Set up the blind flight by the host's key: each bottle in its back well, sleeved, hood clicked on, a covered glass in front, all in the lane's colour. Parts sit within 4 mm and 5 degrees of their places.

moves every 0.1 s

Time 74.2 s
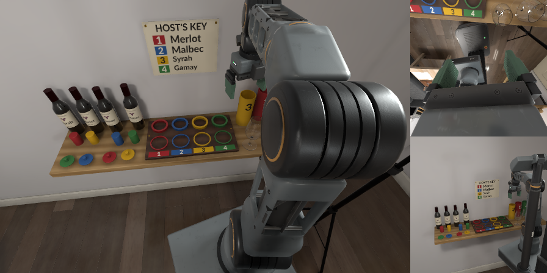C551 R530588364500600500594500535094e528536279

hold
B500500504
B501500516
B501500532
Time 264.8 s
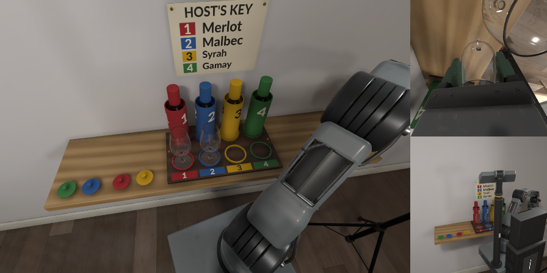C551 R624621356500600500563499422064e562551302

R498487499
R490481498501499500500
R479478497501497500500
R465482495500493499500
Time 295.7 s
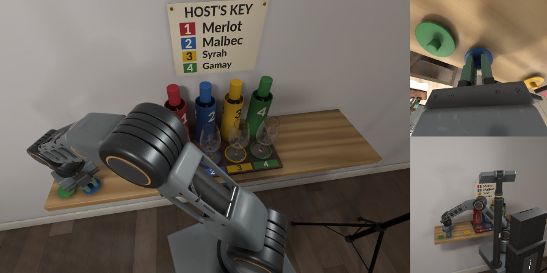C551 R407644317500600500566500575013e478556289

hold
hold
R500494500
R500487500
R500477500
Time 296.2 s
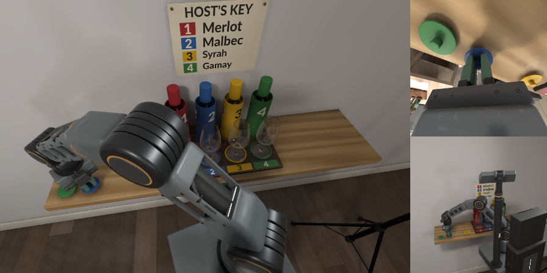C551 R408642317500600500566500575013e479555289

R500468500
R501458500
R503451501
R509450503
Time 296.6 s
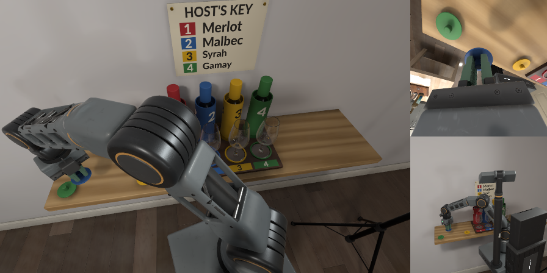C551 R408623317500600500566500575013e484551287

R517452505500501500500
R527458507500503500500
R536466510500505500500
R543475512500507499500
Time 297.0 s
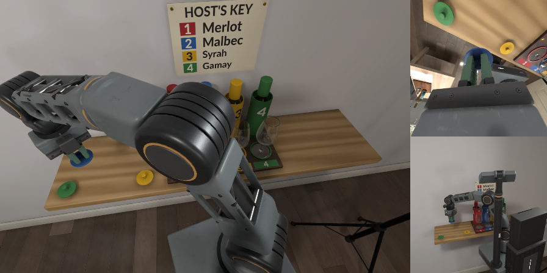C551 R420604320499600500569501572013e496544285

R547483513500509499500
R549488514500511499500
R550489514500511499500
R550490514500511500500
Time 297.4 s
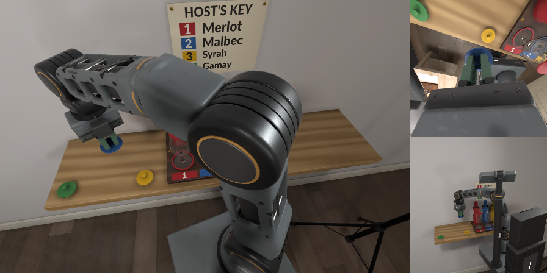C551 R441598326500600500579500561013e512538281

R550490514500511500500
R550490515500511499500
R550490515500511499500
R550491514500511499500
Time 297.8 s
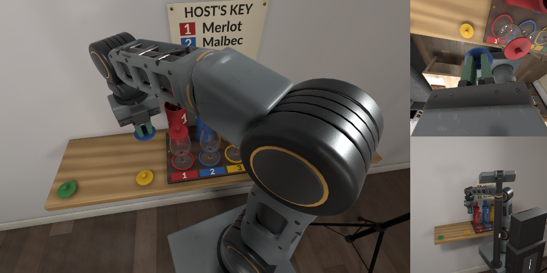C551 R463593332499600500588501547013e524536274

R551491514500511499500
R550490514501511499500
R550491515501510499500
R551496515500509499500
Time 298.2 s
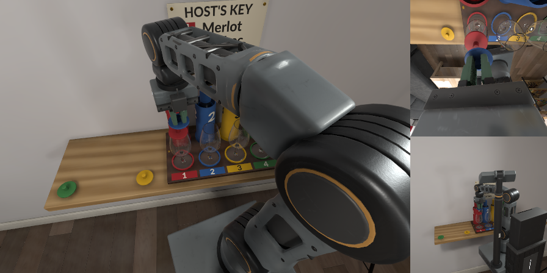C551 R486589337500600500595500532013e531536266

R549502514500508499500
R539512511500505499500
R527519508500502500500
R514520505500501500500
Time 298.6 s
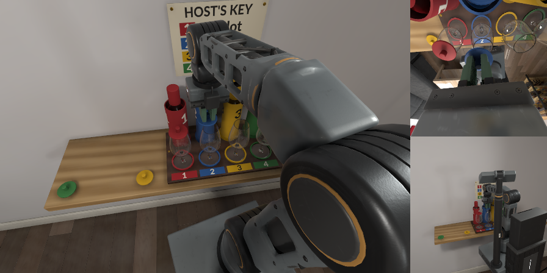C551 R503593342500600500597500524013e530536262

R506515502
R502509501
hold
hold
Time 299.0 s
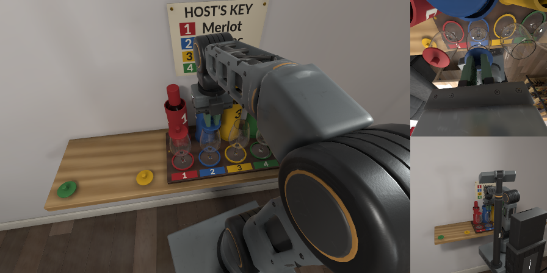C551 R504598342500600500597500524013e530536263

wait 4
R499503500
R499506499
R500508499
R501508500501500500500
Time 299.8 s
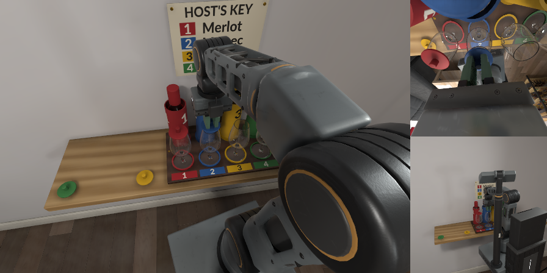C551 R504600342500600500597500524013e530536263

R500508500
R500506500
R500503500
hold
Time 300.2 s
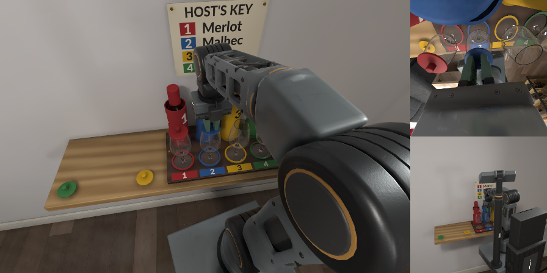C551 R504602342500600501597500524013e530536263

hold
R500500500500500500513
hold
hold
hold
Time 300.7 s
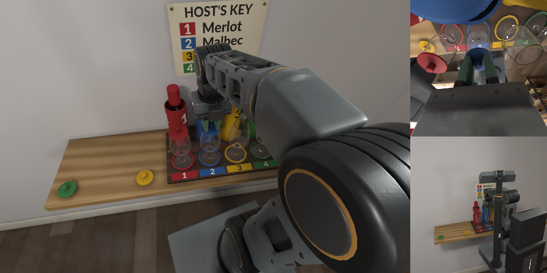C551 R504602342500600501597500524026e530536263

hold
hold
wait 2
R500494500
R498486500
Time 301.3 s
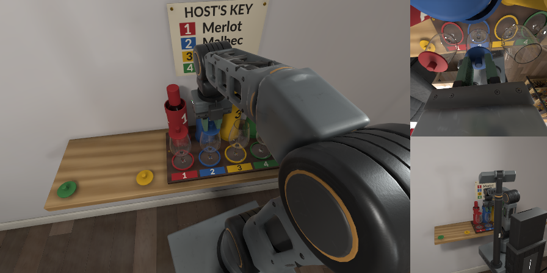C551 R504600342500600501597500524026e530536263

R491479497500498500500
R481476493500496500500
R467482488499490500500
R456491485499485500500
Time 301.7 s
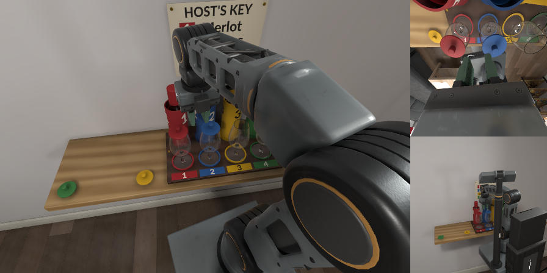C551 R493592338500600500594500534026e531536263

R451497483500483500500
R450500483500482500506
R450502483500481500500
R450505483500481501500
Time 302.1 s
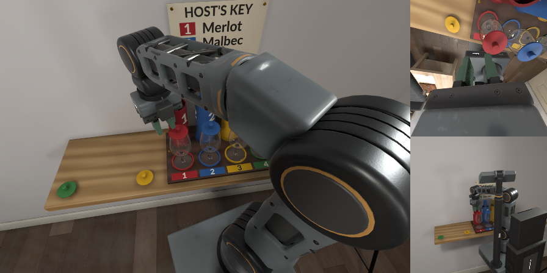C551 R471592331501600501581499559027e529536269

R452511483499482501500
R455520484499484500500
R463532487500489501500
R472542490500494501500
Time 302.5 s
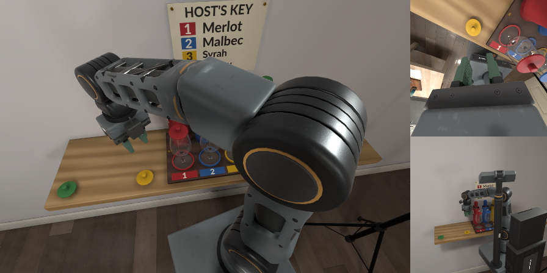C551 R453603325500600501567499574032e521536276

R484549495
R493553498
R498551499500499501500
R500545500
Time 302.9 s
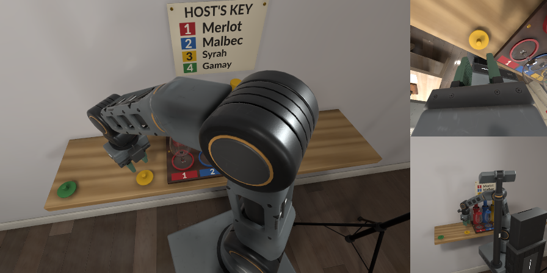C551 R449625324500600500566500575032e513538280

R501532500500500500500
R501520500
R500509500
hold
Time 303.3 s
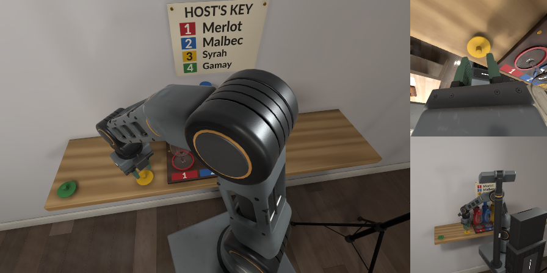C551 R450632324500600500566500575032e509539283

R500500500
hold
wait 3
R500505501
R499512502
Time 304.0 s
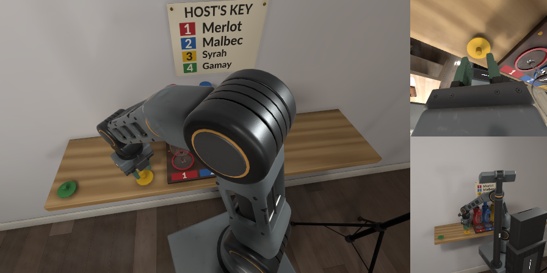C551 R449634324500600500566500575032e509539283

R499519501
R500522500
R501519500
R500513500
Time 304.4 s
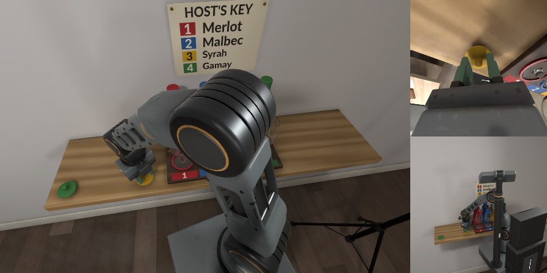C551 R449643324500600500566500575032e505541286

R500507500
hold
hold
R500499500500500500468
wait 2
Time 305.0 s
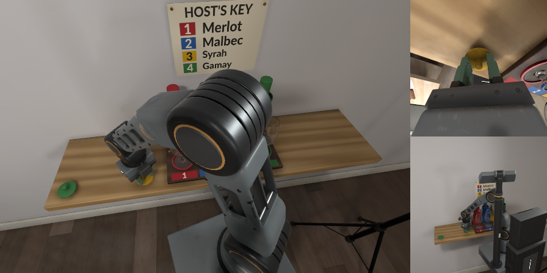C551 R449644324500600500566500575032e504541287

hold
hold
hold
hold
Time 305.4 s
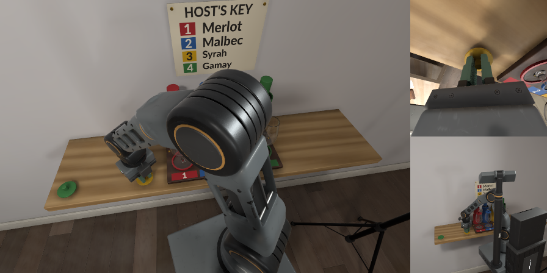C551 R449644324500600500566500575013e504541287

hold
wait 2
R500494500
R500486500
R500476500
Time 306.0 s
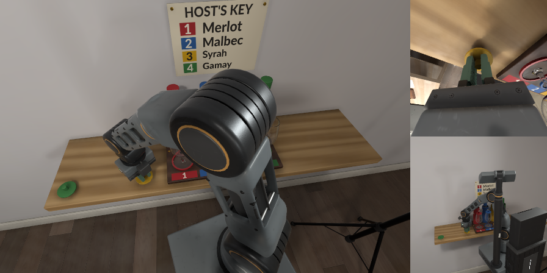C551 R449641324500600500566500575013e505541286

R500468500
R501457500
R500450500
R500447500
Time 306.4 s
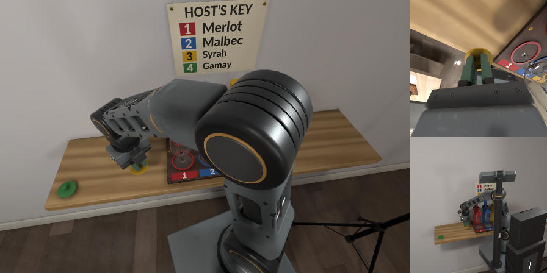C551 R449622324500600500566500575013e513538281

R502447501
R508449502
R515451505500501500500
R527459508500505500500
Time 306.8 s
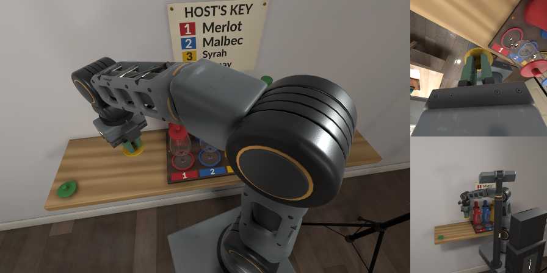C551 R453599325500600500566500575013e521536276

R538469511500508500500
R545482514500512500500
R549492515500516499500
R551498515500518499500
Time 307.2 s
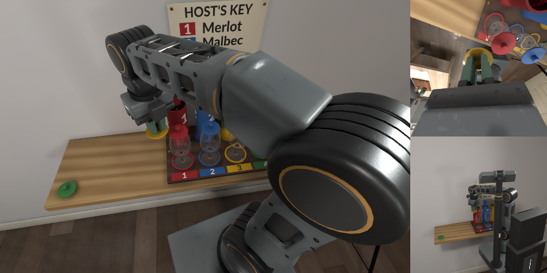C551 R472590330500600500579500562013e530536268

R552500515500518499500
R552501515500518499500
R553501516500518499500
R553501516500518499500
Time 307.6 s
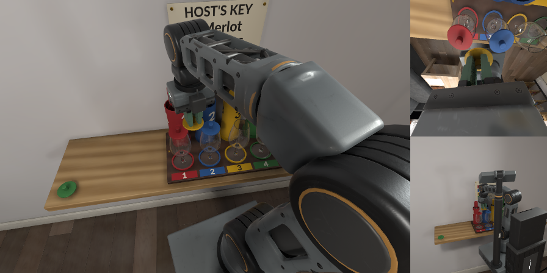C551 R495590337500600500592500538013e532537261

R552502515500518499500
R551503515500517499500
R550505515500516499500
R543510514500512499500
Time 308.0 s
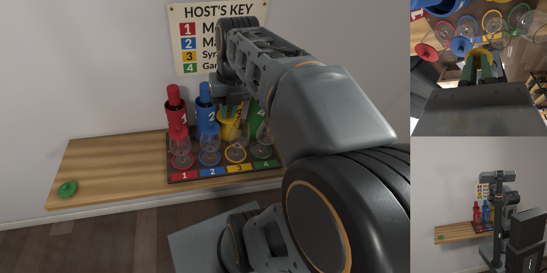C551 R518590343500600500599500513013e529537259

R533515511500507499500
R520516506
R509515503501501500500
R503510501
